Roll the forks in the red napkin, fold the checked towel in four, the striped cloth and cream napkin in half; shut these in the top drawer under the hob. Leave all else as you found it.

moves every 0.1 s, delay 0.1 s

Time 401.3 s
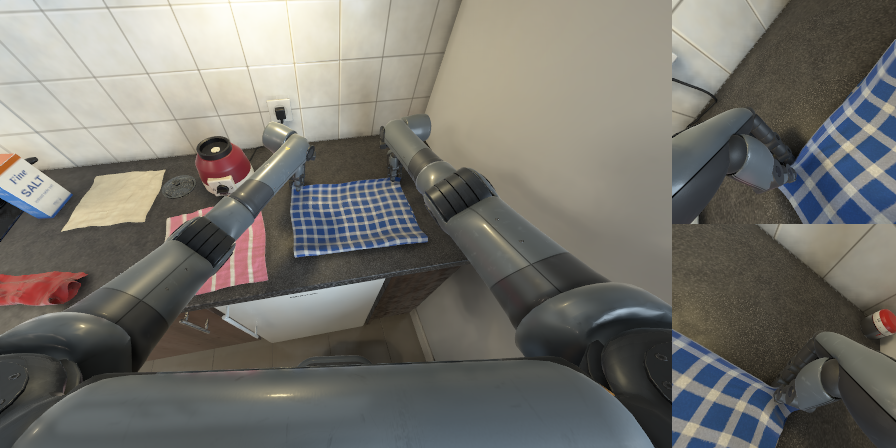C555 R552647405502595469495531595000t515542624i524551625m506551626r487547621e551573310 L467648392496595469490469405000t516463624i524448625m506448625r487452621e440590298 E498555

R500501502504500500500t503518493i499488495m500493496r500501500 L499500501504500500500t503480493i499511496m500505497r500499500
R502500501504501500500t502504498i500499499m500501498r499507500 L500500501505500499500t501494497i500500499m500497499r499492500
R502499501504500501500t502501499i500500499m500500498r500505500 L500500501504500499500t501497499i500496500m500498499r499494500
R501500502505500501500t502494500i501507500m500506499r499508500 L499499501504500500500t501504499i501492499m500493499r499490500
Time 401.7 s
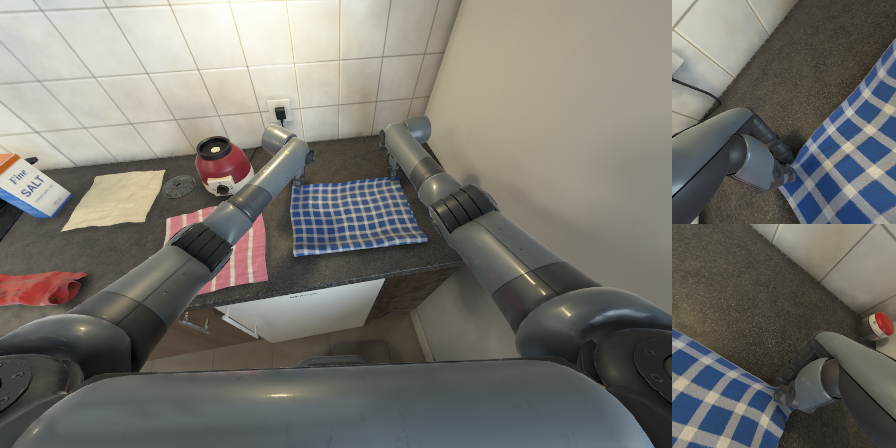C555 R552647406502597474495526596000t516541624i524553625m506553626r487551621e555580307 L467648393497597474490474404000t516462624i524446626m506445625r487448621e438592297 E498555

R501500502505500500500t501498500i500502499m500501498r500502500 L500500501505500500500t500502500i500496499m500498500r500497500
R500500502505500500500t501493499i501507498m500507498r499507500 L501500501505501499500t500507500i501493499m500493500r499493500
R499500502505500501500t500497500i500502500m500502500r500503500 L501500500505501499500t500503500i500498500m500498500r500497500
R500500501504500501500t500493500i501506501m500507501r499508500 L501499501505500499500t500508500i501493500m500493500r499492500
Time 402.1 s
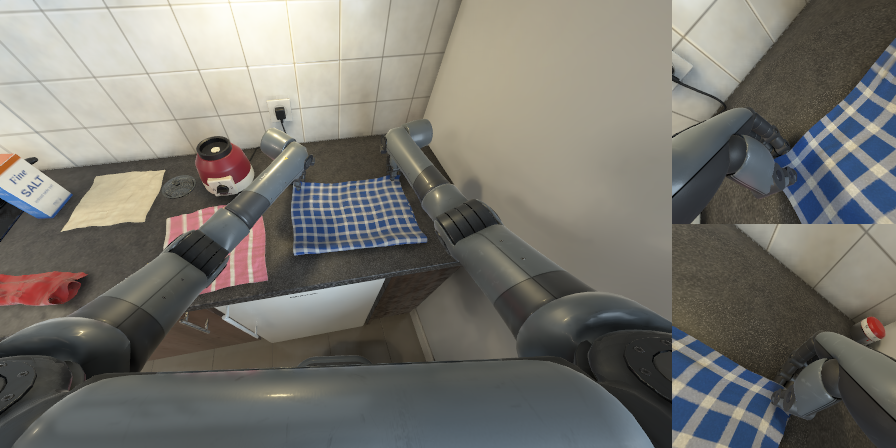C555 R553647407502598481495519598005t517536623i524558624m506558624r487557621e558585304 L467648393497598481489481402010t517466624i525439624m506440624r486441621e436594294 E498555

R500499501504500500500t500496500i500503501m500504501r500504500 L501499501504500500500t500503500i500498500m500498500r500497500
R500500502505500500500t500492500i501508500m500509500r499509500 L500500501504500500500t500507500i501493500m500493500r499493500
R500499502505500500500t500499500i500501500m500501500r500501500 L500500501504500499500t500502500i500498500m500498500r500498500
R500497501503500501500t500495500i501506500m500505500r500505500 L499497501503500499500t500507500i501493500m500493500r499493500
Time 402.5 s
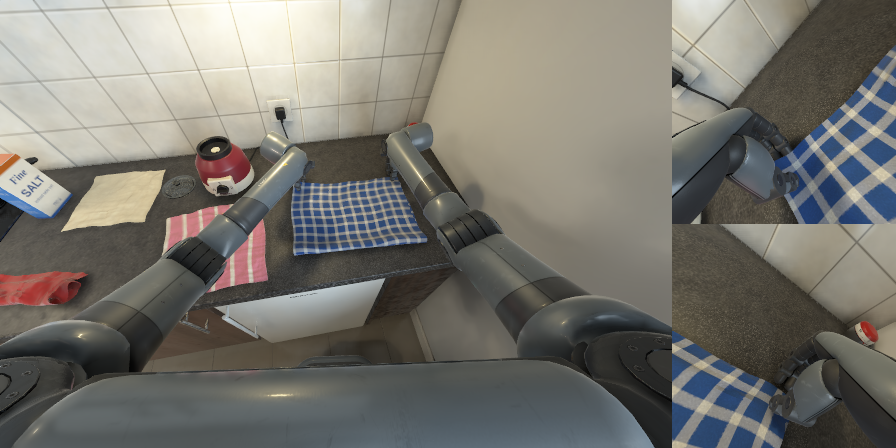C555 R553647408501599488495512599019t517529624i525564625m506565625r486565621e560589302 L467648394498599488489488401021t517472623i525434625m506434624r486434621e434597292 E498555

R500492502502500501500t500498500i500502500m500501500r500502500 L500492502503500500500t500502500i500498500m500498500r500498500
R500487502502500500500t500492500i501508500m500508500r499508500 L500487502t500507500i501494500m500493500r499493500
R500483502t500498500i500501500m500502500r500502500 L500483502501500500500t500502500i500499500m500498500r500498500
R500479502501500500500t500494500i501505500m500506500r499506500 L501478502502500500500t500506500i501494500m500494500r499494500
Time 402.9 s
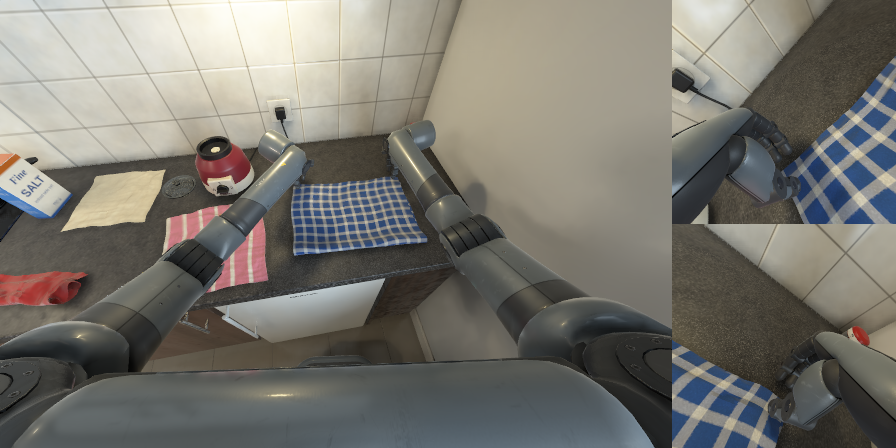C555 R553643409501600492495508600029t517525624i526570625m506569625r485570621e562591300 L467644395498600491489491401032t517477623i526429625m506429624r485428621e433597291 E498555

R499478502501500500500t500494500i501506500m500506500r499506500 L501479501
R500487501501500500500t500494500 L500487501t500504500
L500495500i500499500
hold
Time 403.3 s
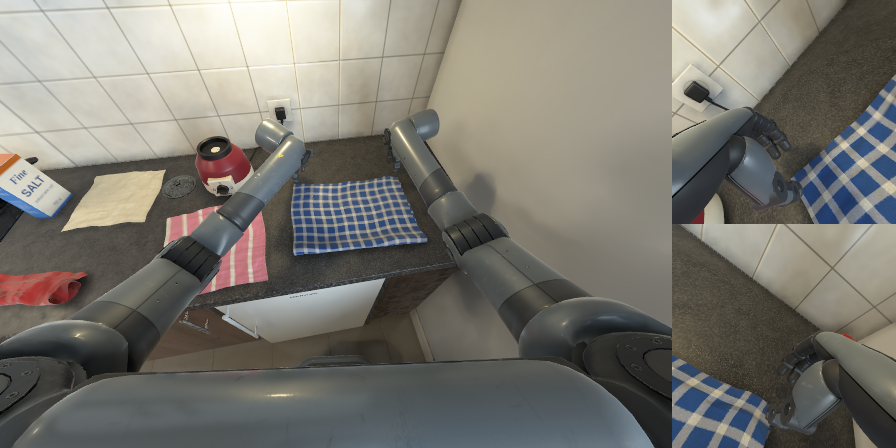C555 R553636410501600493495507600040t517519624i526575625m506576625r485576621e563590301 L467637396498600493489493401041t517482623i526424625m506424624r485424621e432596292 E498555

R500500500
R500499498500499500500 L501501497500499500500
R499499490499493500500 L506501479499493499500
R499500482498487499500 L512501460498487499500e494523476
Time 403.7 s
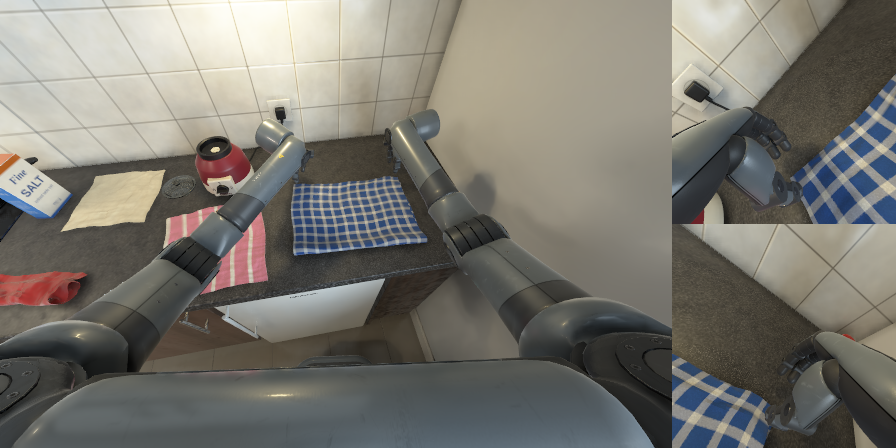C555 R553636409501600493493507599042t517518624i526576625m506576625r485576621e563591300 L468637394499600493491492401042t517482623i526424625m506424624r485424621e432596292 E498555

R500500478498485499500 L515500452498484499500e496525472
R500500479498484500500 L515500451498483499500
R500501482498484500500 L514502454498483500500
R500502484498485499500i500499500r500499500 L513502457497484500500r500501500
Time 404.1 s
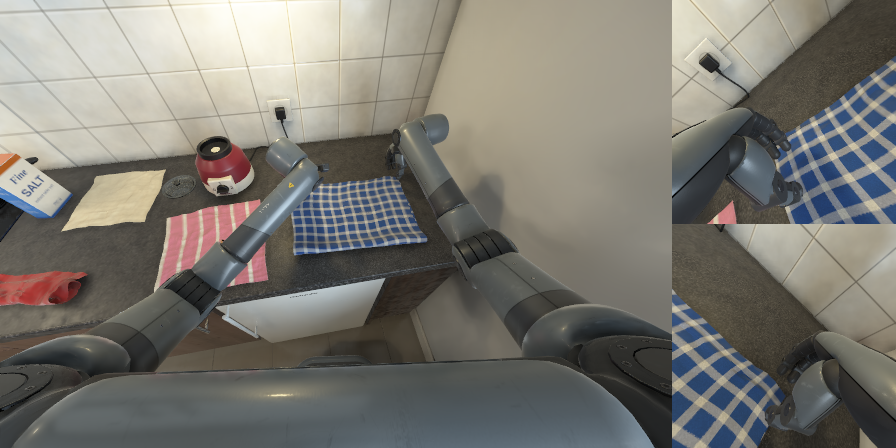C555 R553636401504599491470510595042t517518624i526576625m506576625r485576621e568596296 L474637374502600491515490402042t517482623i526424625m506424624r485424621e431607281 E498555

R499502485498485499500 L513502459497484499500
R499501486498484500500 L513502460497484499500e504510483
R500502487498484500500 L512502461497483500500e500506487
R500503489498485499500t500501500m500499500 L511502463497483500500t500499500e503506488
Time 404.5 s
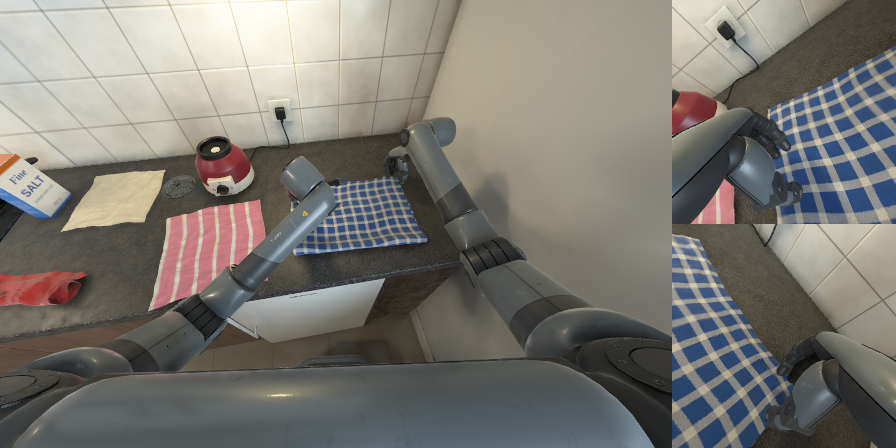C555 R552637394508599490446513583041t517518624i526575625m506576625r485575621e573598292 L480638354506599488542487410042t517482623i526424625m506424624r485425621e434614270 E498555

R499503492498485499500 L511502466497484499500i500501500m500501500e503506490
R499503494498485499500 L510502469497484499500e504505492
R500503496497484499500 L508503471497483500500e509506490
R500504497498485499500 L507504475498485500500
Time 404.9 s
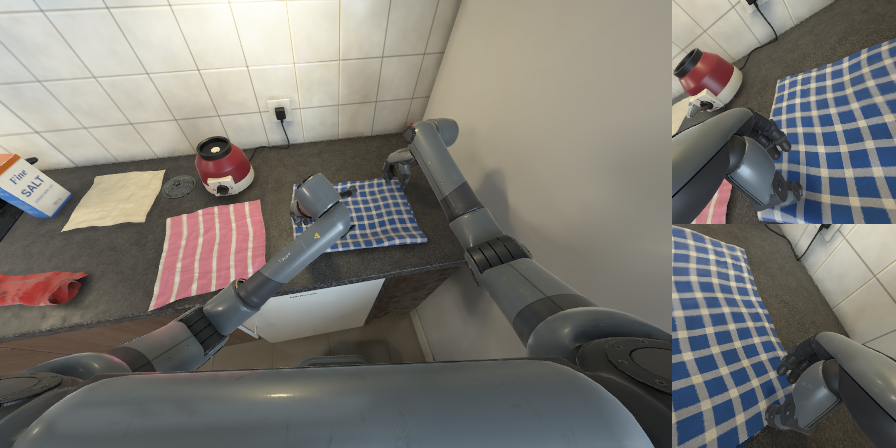C555 R552638391512599490431516570040t517518624i526575625m506575625r485575621e574597293 L484638342510599487560484421040t517482623i526425625m506425624r485425621e435616266 E498555

R500507498499491500500 L505508485499491500500
R500512499 L502513495499497500500
R500515500 L500517499
R499515500 L500517500
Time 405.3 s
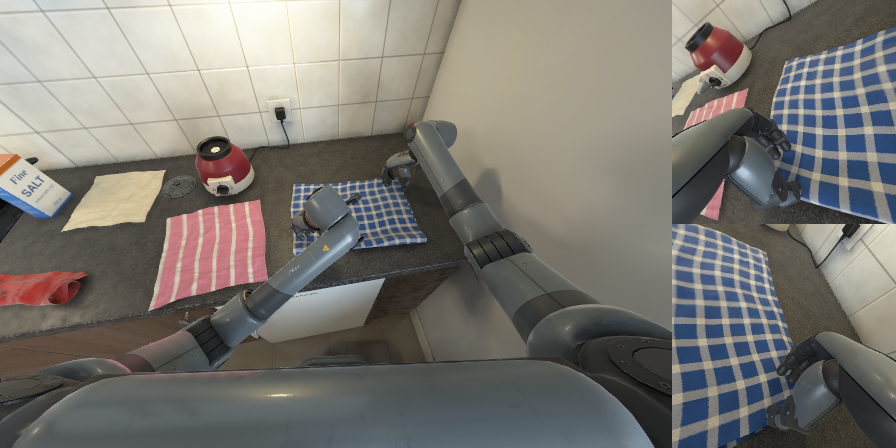C555 R552642390514598489423517562040t517519624i526575625m506575625r485575621e573595295 L485643336512598487568483429040t517482623i526425625m506425624r485425621e438618262 E498555

R499512500 L500512500
R500508500 L500508500
R501505500 L500506500
R501504499 L500504500
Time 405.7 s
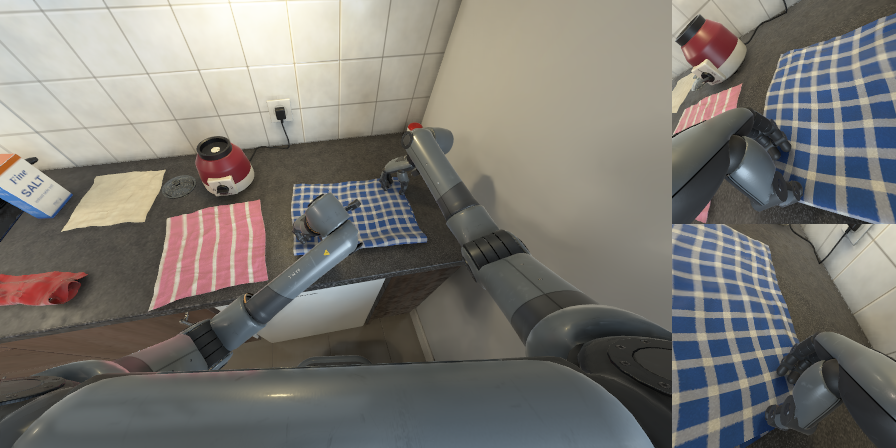C555 R552646391513599490423517562040t517519624i526575625m506575625r485575621e572595295 L485648336512598487568482429040t517482623i526425625m506425624r485425621e438619261 E498555

hold
R501504500i500501500m500501500
hold
hold
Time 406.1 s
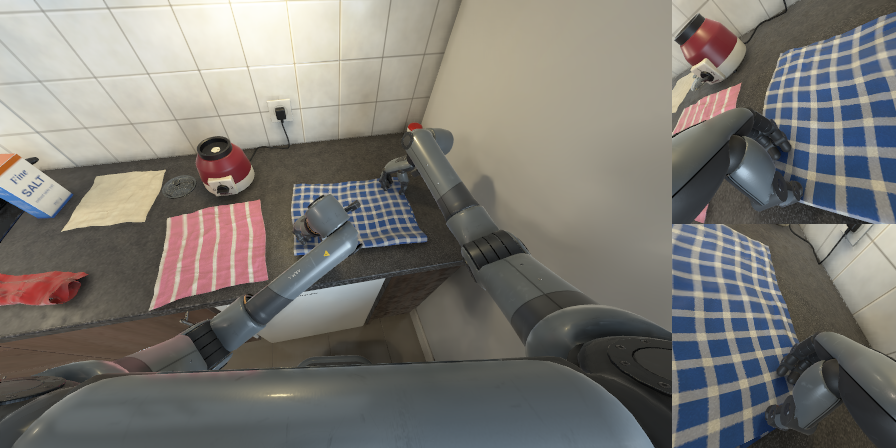C555 R552647391513599490423516562039t517519624i526574625m506574624r485575621e572595295 L485648336512598487568483429040t517482623i526425624m506425624r485425621e438619261 E498555

R505504494499505499500 L496501507500504500500e488496507
R510503489499510499500i500502500 L491501513500509500500e482494510
R511503486499512499500m500501500 L489501516500511500500e484494509
R510503486499511500500 L491501516500511500500
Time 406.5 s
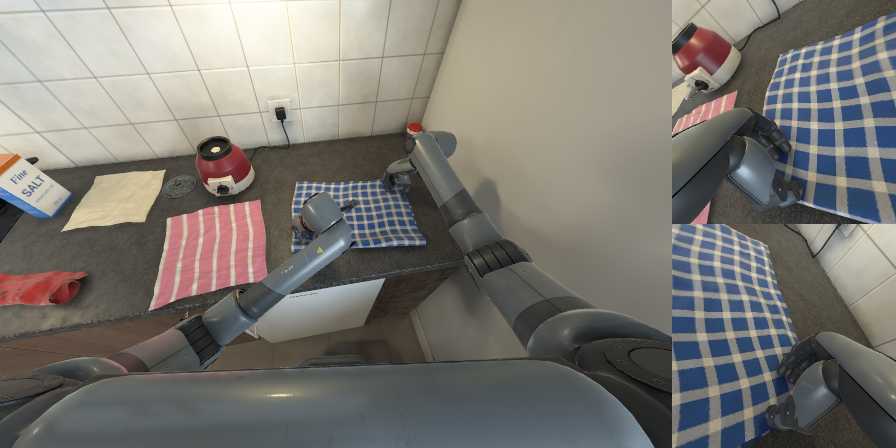C555 R554647388512599489429517569041t517519624i526576624m506575624r485575621e574598292 L483648340510599486562483423039t517482623i526426624m506425624r485425621e434617263 E498555

R510503486499511500500 L492501516500511500500i500498500
R509503486499512499500 L492501516500512500500i500497501
R508503486499512499500 L492500517500512500500m500499501
R507503486499512500500 L493500518500511500500
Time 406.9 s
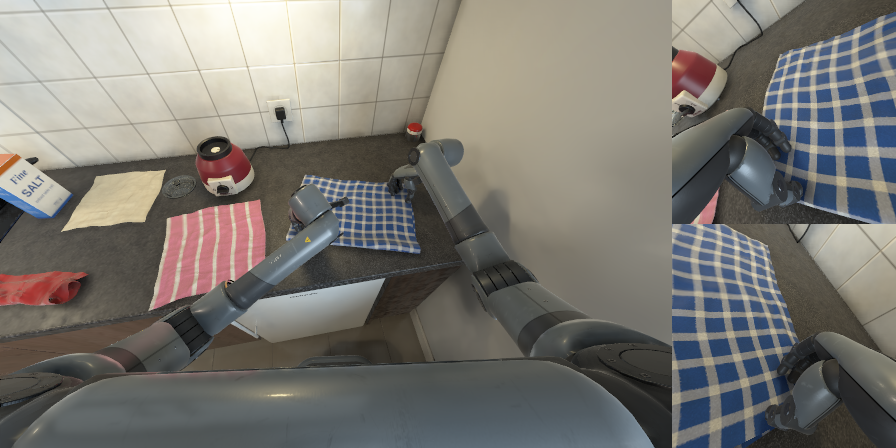C555 R558647382510599487442517580041t517519624i526576624m506576624r485575621e577604284 L479648347508599485547483414039t517482623i526426625m506425624r485425621e428615266 E498555

R506503485499512500500i500499501 L494501518500511500500
R506503485499511499500 L494501518500511500500i500498500
R505503485499511499500m500499501 L495501518500511500500m500500499
R504503485499512499500m500499500 L496501519500511500500
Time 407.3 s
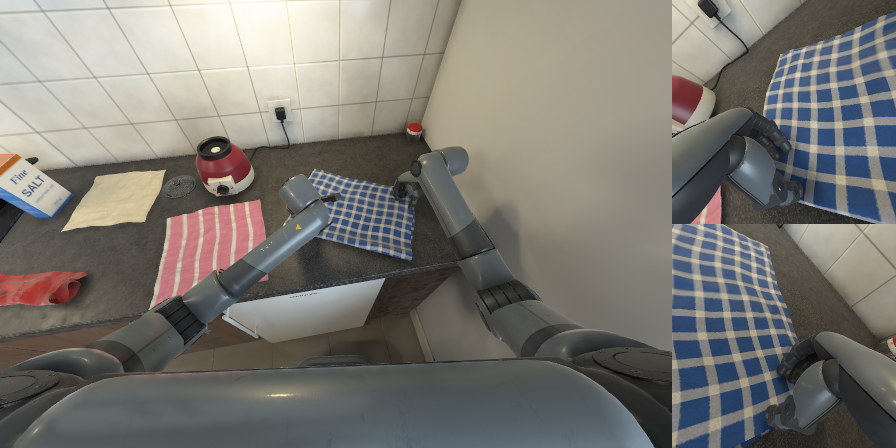C555 R560647376508599486456516588041t517519624i526576625m506576624r485575621e579609276 L476648354505599483532483407040t517481623i526425625m506425625r485425621e425612270 E498555

R503503484499512500500i500499500 L497501519500511500500
R502503484499511500500 L498501519500511500500
R502503485499511499500 L499500519500511500500i500497500
R501503485498512499500 L499500519500510500500
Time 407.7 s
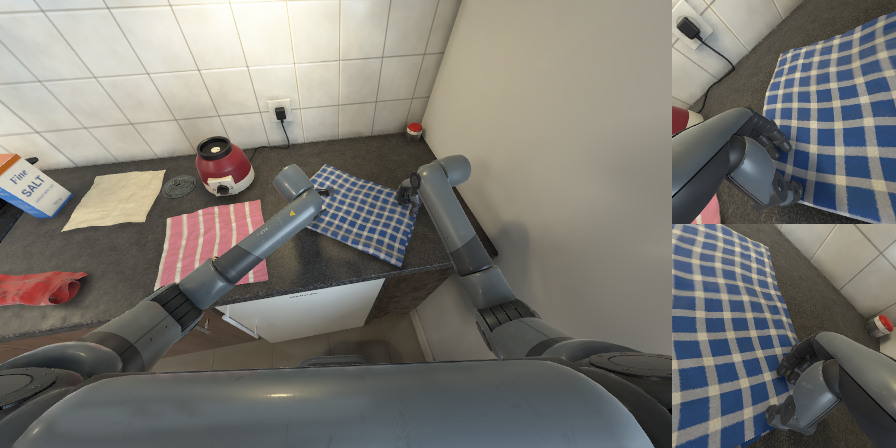C555 R561647369505599485472516595040t517519624i526575625m506575624r485575621e579613269 L475648362502598483515482403040t517481623i526425625m506425624r485425621e423609275 E498555

R500503485498512500500i500499499 L498501519500510500500
R500503485499511500500 L498501518500510500500
R500503490 L499500511500507500500
R500502496499502499500 L500500504
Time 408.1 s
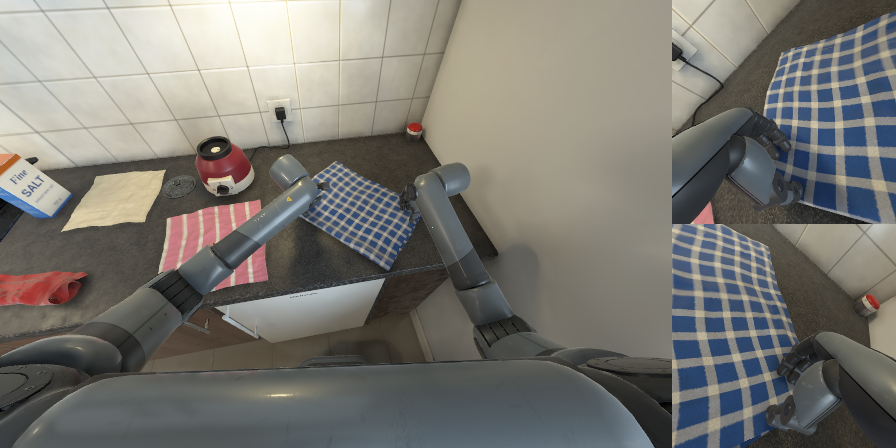C555 R560647363502599484487516598040t517519624i526575624m506575624r485575621e577616262 L475648370499598482501482402040t517481623i526424624m506425624r485425621e423605280 E498555

hold
hold
R498502492499506500500i500500501m500501501 L500501508500505500500
R496502485499511500500 L500501517500510500500i500499500
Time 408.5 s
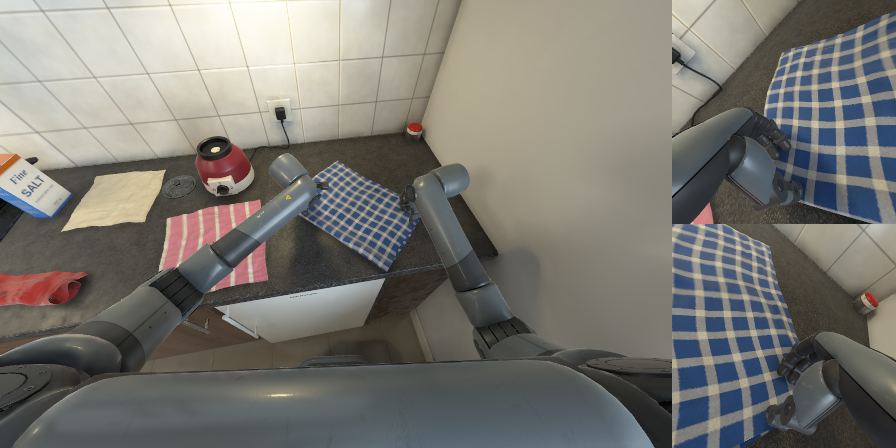C555 R560647363502599483489517598040t517519624i526575624m506575624r485575621e577616262 L475648370499598482499482402040t517481623i526424625m506425624r485425621e423605281 E498555

R495502482499512500500 L501501519500512500500i500499501
R495503481499512500500 L502501518500512500500
R494503480499513500500 L503501517500512500500i500499501
R493503480499513500500 L504501515500512500500
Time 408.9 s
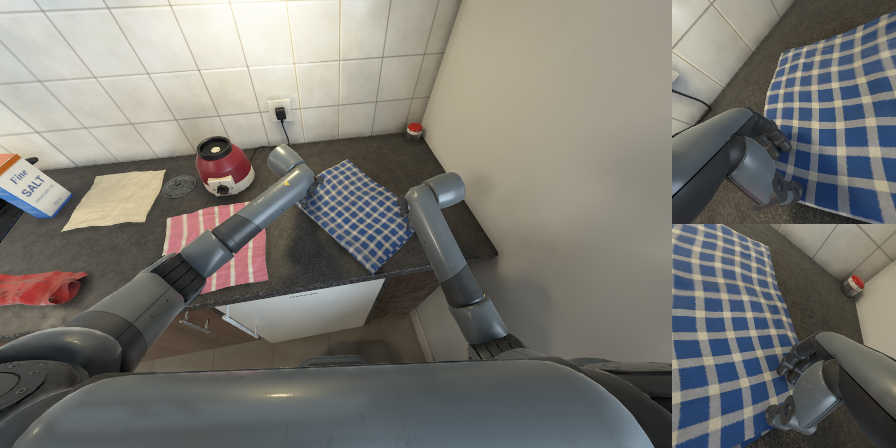C555 R558647355499599484506516598040t517519624i526576625m506575625r485575621e574619255 L475648379496598483481482403040t517481623i526425625m506425624r485425621e425600286 E498555

R493503479499513500500 L504502514500512500500i500498500
R492502479498512500500 L505502514500512500500
R492502478498512500500i500499499e493504484 L507501513500512500500i500497500
R491502478499513499500m500500499e500502484 L509501512501512500500
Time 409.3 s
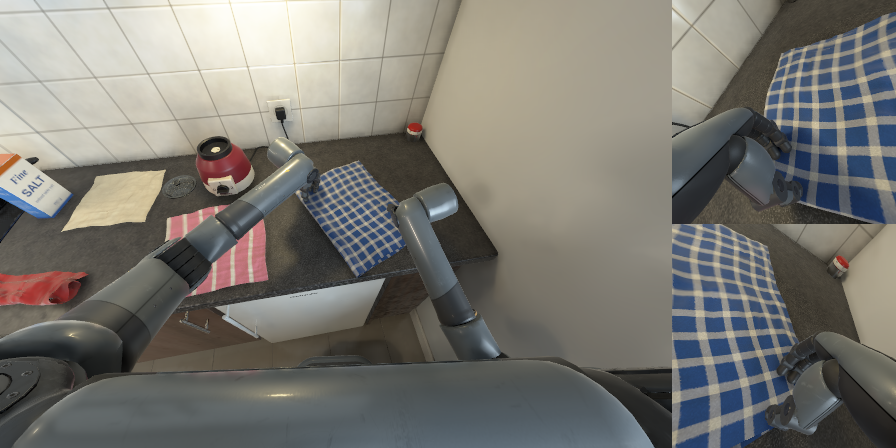C555 R554647347495599484524517596041t517519624i526576625m506575625r485575621e569622248 L477649385493598484463482409039t517481623i526426625m506425624r485425621e428596292 E498555

R491502477499513499500i500498499e499501484 L510501510501512500500i500496500
R491502477499513500500i500499500e500500485 L510501507500511500500
R490501477499513501500e503500486 L510501504500511500500
R490501477499512500500e500501485 L511501503500511501500
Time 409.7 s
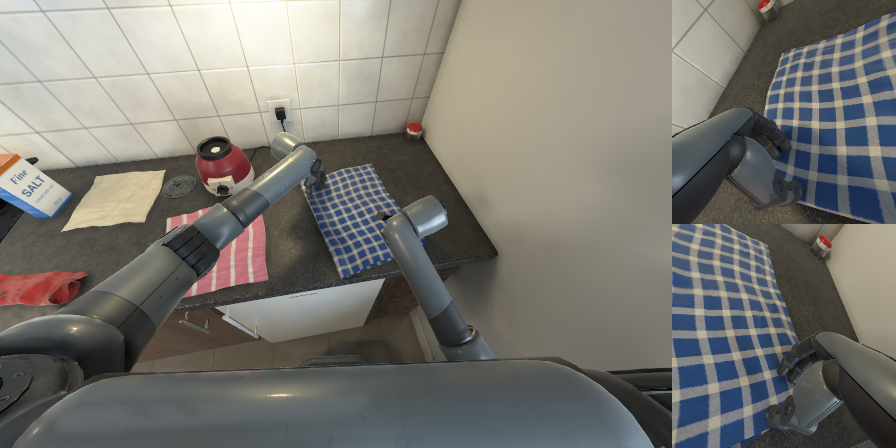C555 R550647337493599485542517589040t517519624i526575624m506575624r485575621e568622241 L481649388490598485447483417040t517481623i526425625m506425624r485425621e432592296 E498555

R490501477499512500500e494501484 L512501502500511501500
R489501476499512500500m500500501e497500485 L513501501500512500500
R488501476499512500500e502499487 L513501501500511500500
R489501477499511500500i500500501e500500488 L513501501500510500500
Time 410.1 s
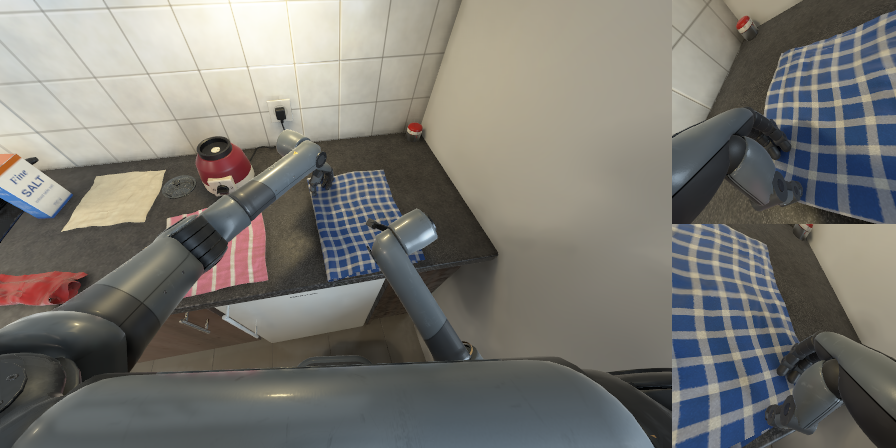C555 R544647326490599486559517579040t517519624i526575624m506575625r485575621e568622233 L487649389488598488432483429040t517481623i526425624m506425624r485425621e438588300 E498555

R494501485499507500500 L509501501500507500500
hold
hold
L500501500
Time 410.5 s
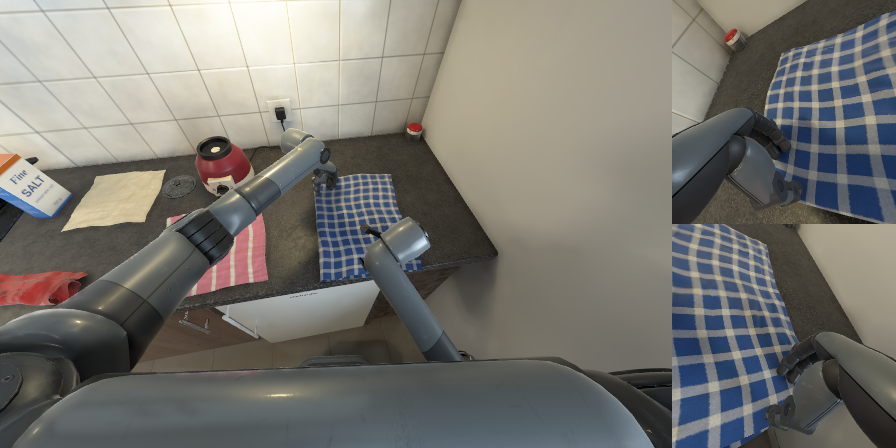C555 R542647322489599487563517576040t517519624i526575625m506576625r485575621e567622231 L489649389487598489428483433040t517481623i526425624m506425624r485425621e439587301 E498555

hold
Lt500501500
R501502497i500499499 L500501498
R502502495499499500500m500499499 L500501494500499500500
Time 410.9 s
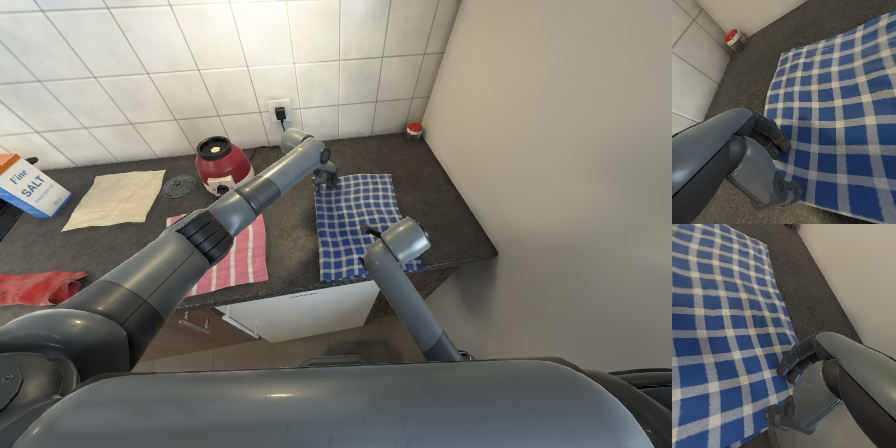C555 R542647322489599487563517576040t517519624i526575625m506575625r485575621e567622231 L489649389487599489428483433040t517481623i526425625m506425624r485425621e439587300 E498555

R503502494 L499501493500498500500i500498501
R503501494 L499501493
R503501494500499501500m500501500 L499502493
R503501494 L499502492499499501500
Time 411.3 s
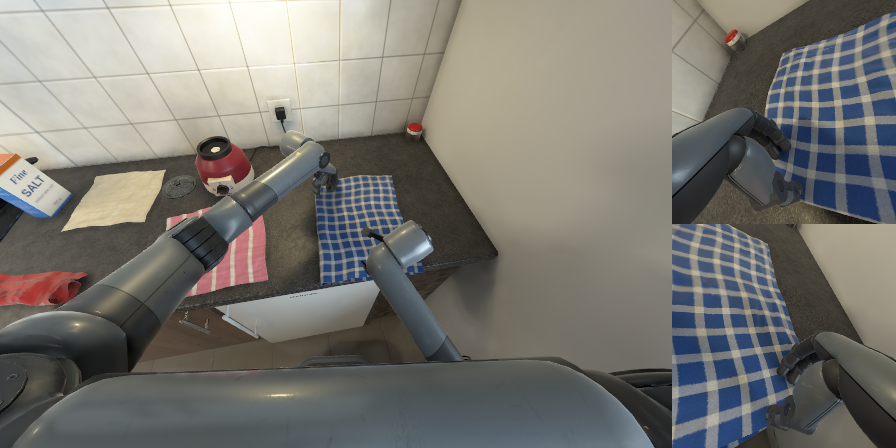C555 R543647320490599486562517576039t517519624i526574624m506574624r485575621e568622229 L490648386488599489428483432041t517482623i526423625m506425624r485425621e437589299 E498555

R503501494m500501501 L499502492499498501500i500501500
R502501495i500501501 L499503492
R502501495499499500500 L499503492
R502501495 L499503493499499500500e493502497
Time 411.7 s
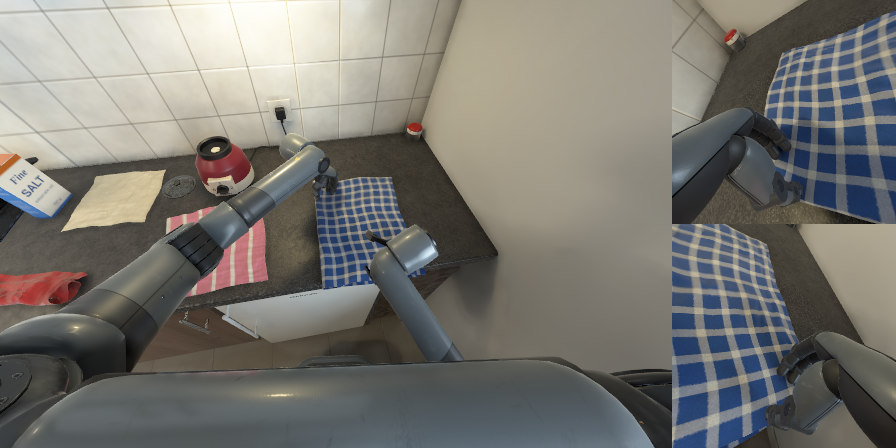C555 R544647318489599487561517577040t517519624i526575625m506575625r485575621e569621226 L489648383487599489430483431041t517482623i526424625m506425624r485425621e434591297 E498555

R502502496
L500503498i500501499
hold
hold
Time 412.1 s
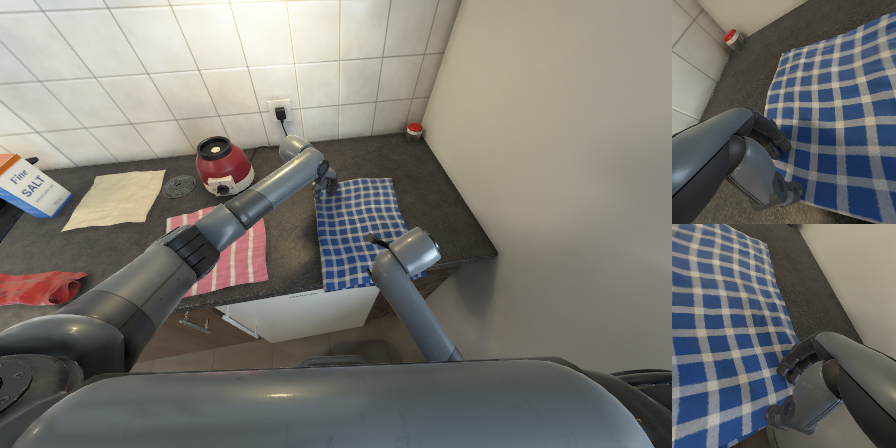C555 R545647316489598486561517578040t517519624i526575625m506575625r485575621e570621224 L490649382488599488430483431040t517482623i526425625m506425624r485425621e432592296 E498555

Ri500501500
R501499500 L498499499500499501500
R503490501500498500500i500501499 L497488498500498501500t500499500
R505480502500497500500 L497478498500497500500
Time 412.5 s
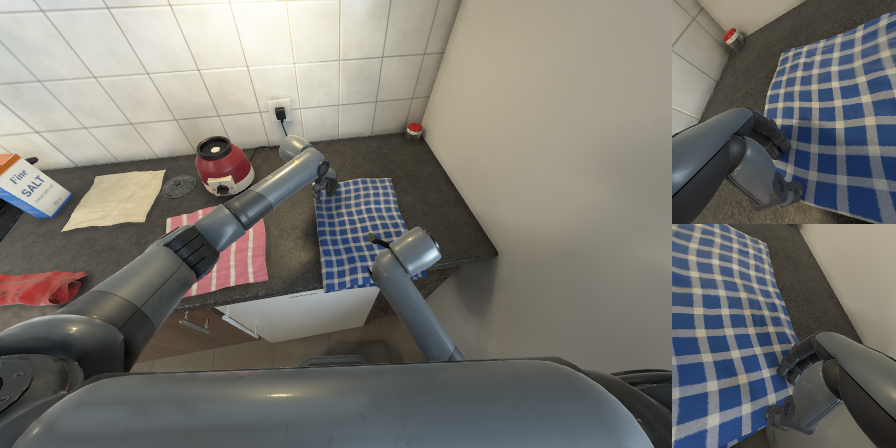C555 R545647316489598486560518578040t517519624i526575625m506575625r485575621e570621224 L489648381487598488431482430040t517482623i526425624m506425624r485425621e432592296 E498555

R504478503500497500500 L497476497500496500500
R503482503501496500500t500499500r500501500 L496481494501495500500t500501500i500499500m500499500r500499500
R501488503505492499500i500500501 L497487492505493498500
R500492503510488498500t500498500i500501501m500501500 L498492490509491497500t500502500m500498500
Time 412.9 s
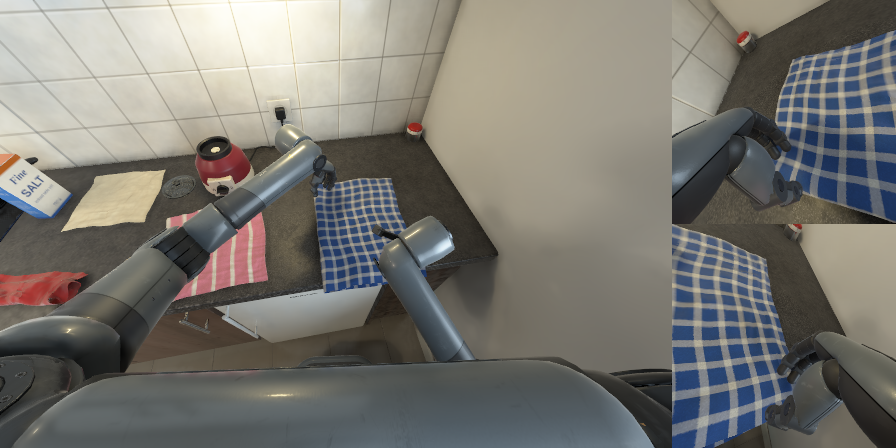C555 R547638318491599488553514583041t517518624i526576624m506575625r485576621e572621226 L488638379489599491437486424041t517482623i526424624m506424624r485424621e426593293 E498555

R499494503512487498500r500501500 L497494487511490496500r500499500
R499496503512487499500t500498500i500501500m500502500r500502500 L498495483511489496500t500502500i500498500r500498500
R499496504512487499500 L498496481511489496500
R499496505513487499500t500498500i500502500m500502500 L499497479511490496500t500502500m500499500
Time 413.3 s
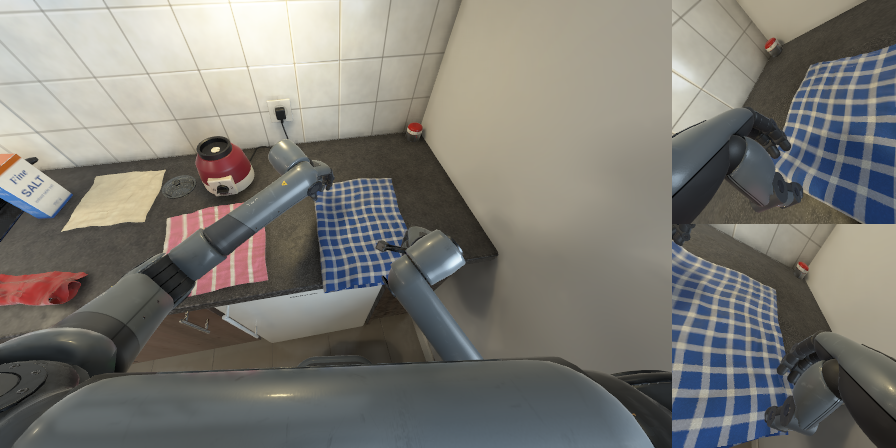C555 R546636320495600505535497593044t517516624i526577625m506577625r485578621e581616219 L487636373495600506450503414044t517484623i526423624m506423624r485422621e419602282 E498555

R498497506513487499500t500499500r500501500 L499497476511490496500r500499500
R498497506512487499500t500498500i500502500m500502500r500501500 L499497473511489496500t500502500i500498500m500498500r500498500
R498497507512487499500t500499500r500501500e519486490 L500498470511489496500
R497498508512487499500t500498500i500501500m500502500r500502500e518486491 L501499468511489496500m500498500
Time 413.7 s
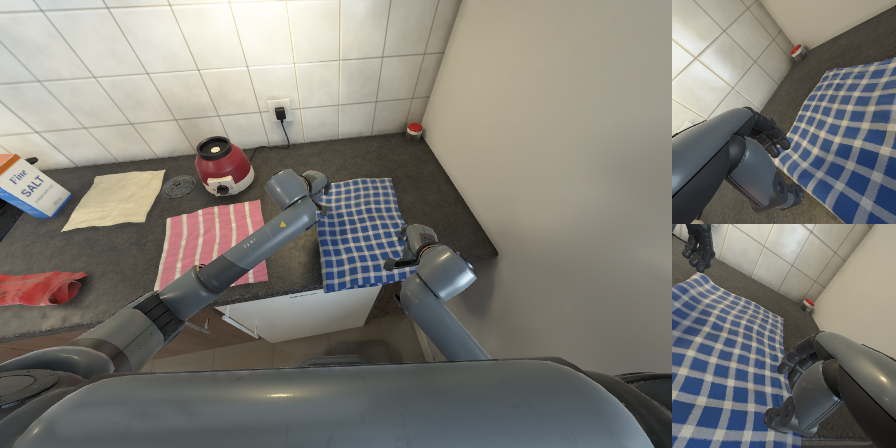C555 R545634323494598520518481596047t517515624i526579625m506579625r485579621e587612214 L486634364499598521463519409047t517485623i526422624m506421624r485421621e416608271 E498555

R496499509512487499500i500501500e514488492 L501499466511490496500t500501500r500499500
R496500509512487499500t500498500i500502500r500502500e512490494 L501499464511490497500t500502500i500498500m500498500r500499500e501514457
R495499510513487499500e510492496 L501501461511489497500r500499500e503513455
R494499510513487499500t500498500m500501500r500502500 L502501459511489496500t500502500r500498500e505510452
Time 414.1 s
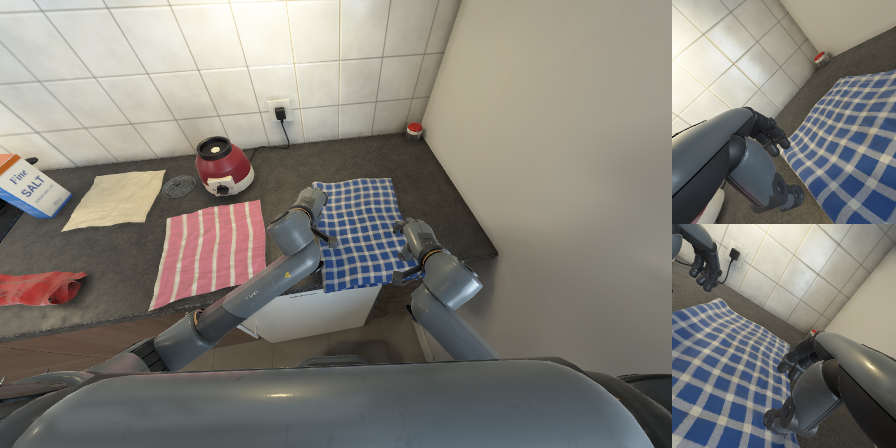C555 R544633328491593536498464593051t517513624i527580625m506580625r484580621e594607211 L487633349500593537479537409050t516487623i527420624m506419624r484420621e416616252 E498555

R493500511512487499500i500501500 L503501456511489496500e505506451
R493500512512487498500t500498500i500502500m500502500 L503502454511489496500t500502500i500498500m500498500r500498500e504503451
R492501513512487499500t500499500r500501500 L503503452511490497500e503499453
R491501512511488499500i500501500 L503503456510491497500e501496461
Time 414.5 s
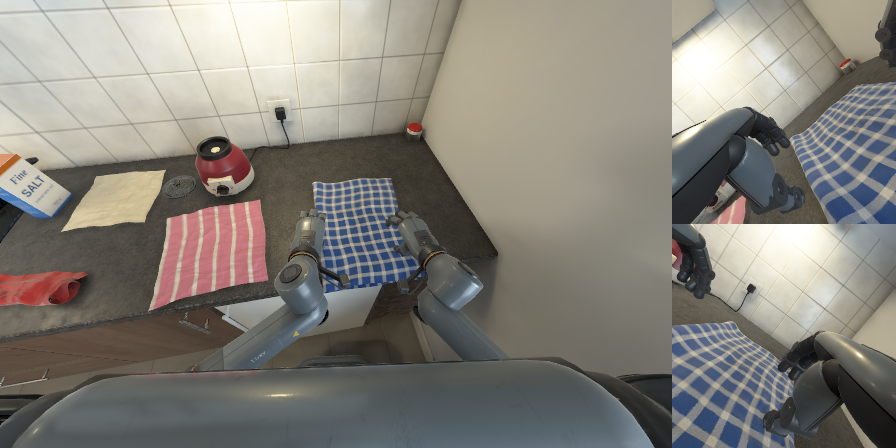C555 R540633333485585550479448583054t517511624i527582625m506582625r484582621e596605211 L487633330499585553497553415054t516489623i527418624m506418624r484418621e418619231 E498555

R494500507507493499500 L502502473506494498500
hold
hold
L500502501
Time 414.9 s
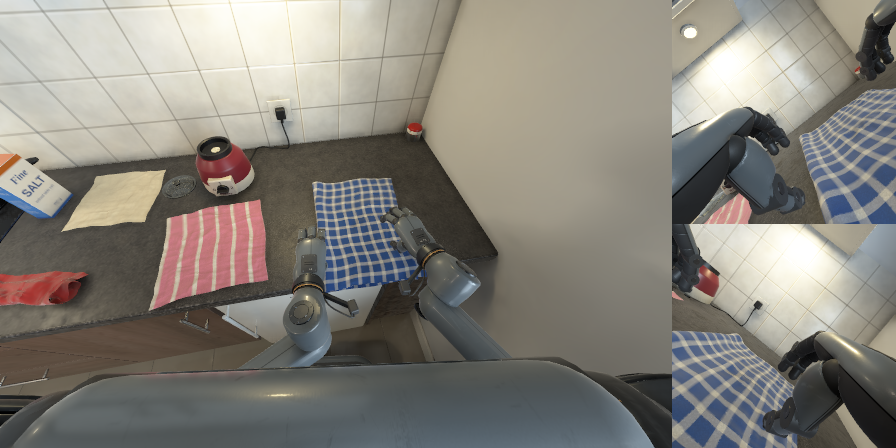C555 R538633336481581556472441576055t517511624i527582625m506582625r484582621e596606213 L488633321497581559505559419055t516489623i527417624m506417624r484418621e418618221 E498555

hold
hold
hold
hold
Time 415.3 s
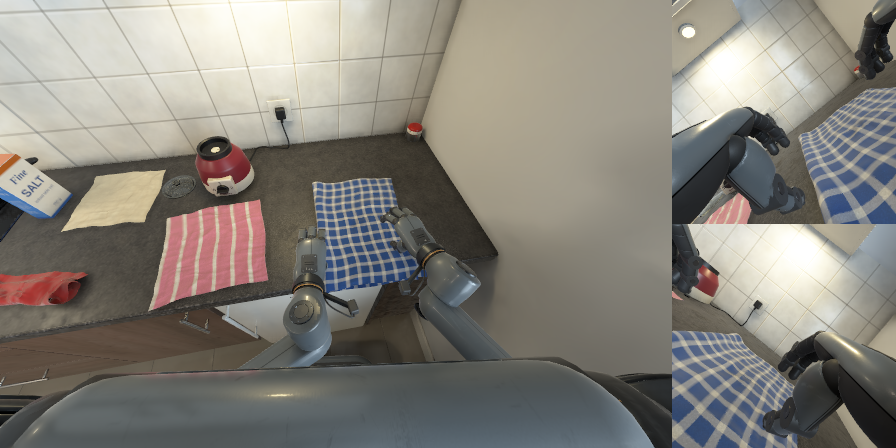C555 R538633336481581555472441576055t517511624i527582625m506582625r484582621e596606213 L488633321496581559504559419055t516489623i527417624m506417624r484418621e418618221 E498555

L500501500
B495500496
R500499499 B482500485
B467501471
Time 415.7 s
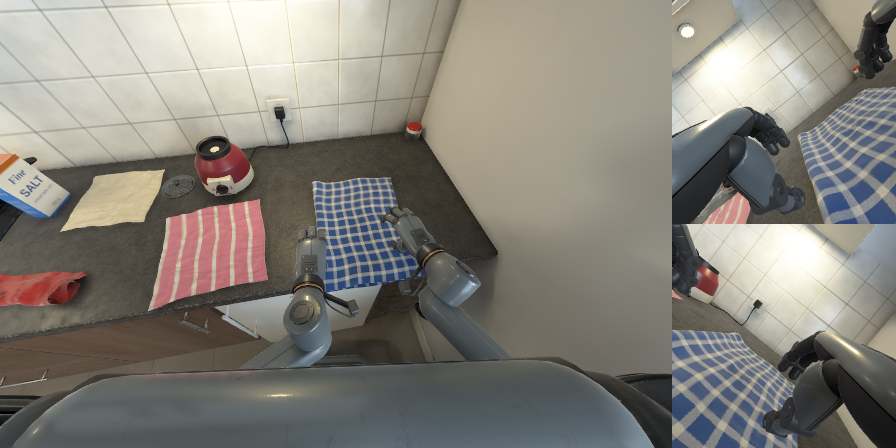C555 R538633335481581555472442576055t517511624i527582625m506582625r484582621e596606212 L488634320496581558504558419055t516489623i527417624m506417624r484418621e418618220 E498555

R501497494 L501497494 B457502462
B457502463
B466501473
B482500488
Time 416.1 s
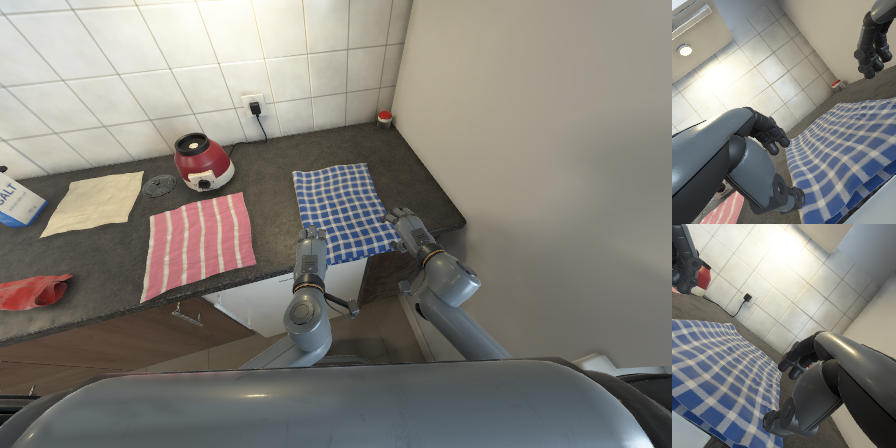C555 R538632337480581556472441576055t517511624i527582625m506582625r484583621e595606218 L488633321496581559504559420055t516489623i527417624m506417624r484418621e417618224 E498555

R497503508499500500500
hold
R500502503
hold
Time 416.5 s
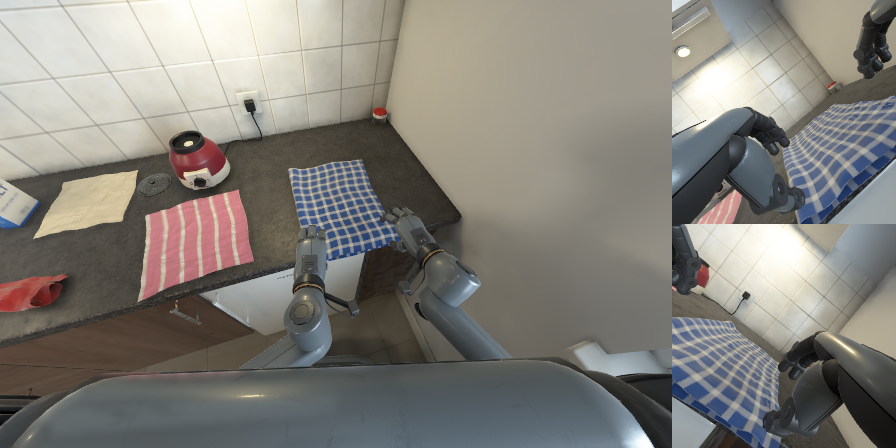C555 R538633335481581555472442576055t517511624i527582625m506582625r484583621e596606211 L488634320496581558504558419055t516489623i527417624m506417624r484418621e419618219 E498555

hold
hold
hold
hold
